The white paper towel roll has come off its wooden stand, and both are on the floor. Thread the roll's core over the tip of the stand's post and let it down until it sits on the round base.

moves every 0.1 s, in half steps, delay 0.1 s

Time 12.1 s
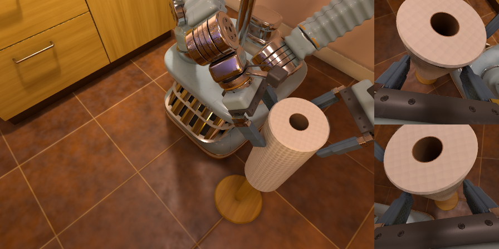C559 R546609311559575469451503413094e500548407 L567607307435576497493498600094e627560386

R513496503499496498500
hold
hold
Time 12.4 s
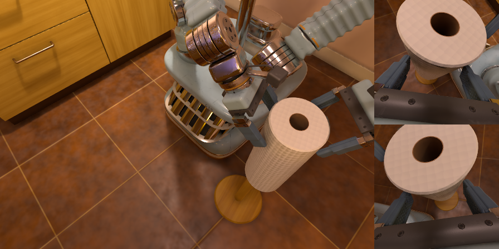C559 R546609311559575469451503413094e500548407 L567607307435576497493498600094e627559386

hold
R511496503498498501500 L490502507501502504500
R509498504499498502500 L490506507500502506500
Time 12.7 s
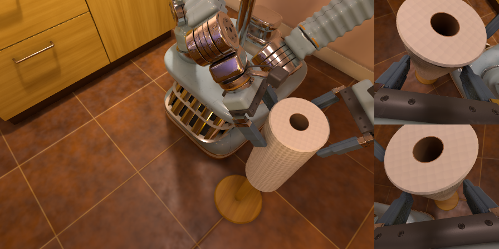C559 R546609312559575470451503413094e500548407 L567607307435576497493498600094e627559386

R509502504499498504500 L490510507500502508500
R511506503 L491512507
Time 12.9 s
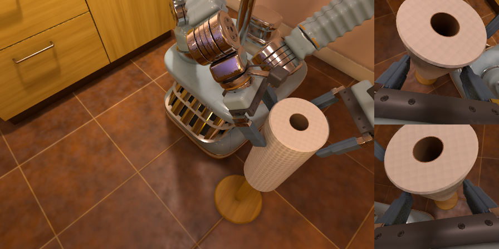C559 R546609312558576470451502413094e500548407 L567608307434575497493497600094e627560386

R513510503501498502500 L491514507502502506500
R511514503 L491518505
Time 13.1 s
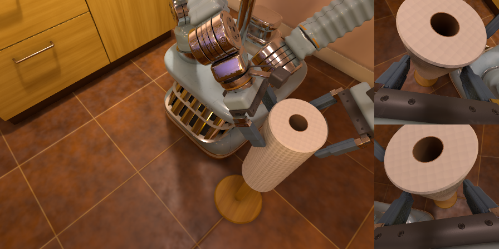C559 R546610312556577470451501413094e501548407 L567610307433574498493497600094e628561386

R511520503 L491522505
R511526503 L493528504
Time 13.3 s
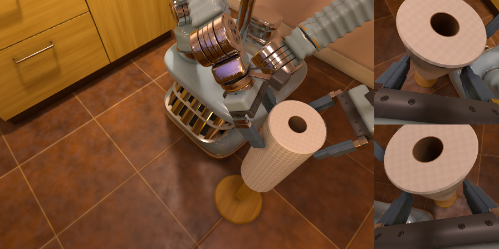C559 R546611312555578470451501413094e501548407 L567611307432573498493497600094e628561386

R509528504 L493530504
R507530502 L495532505e510508491
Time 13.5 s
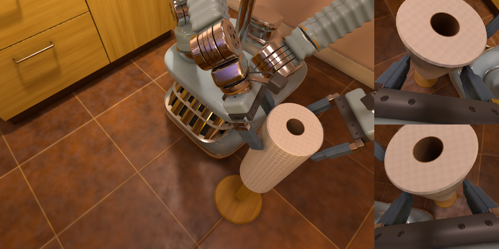C559 R546614312555578470451501413094e501548406 L567614307432573498493497600094e628561385

R507536502 L495536504e512510490
R507544502 L495546504
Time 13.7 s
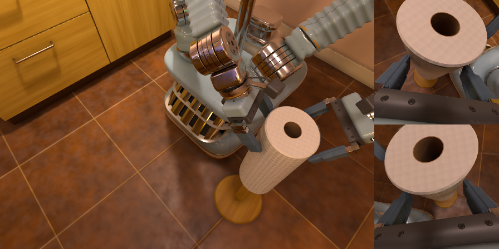C559 R546617312556578470451501413094e501549405 L567617307432573498493497600094e629562385

R507562502 L495564504
R507578502 L495580505
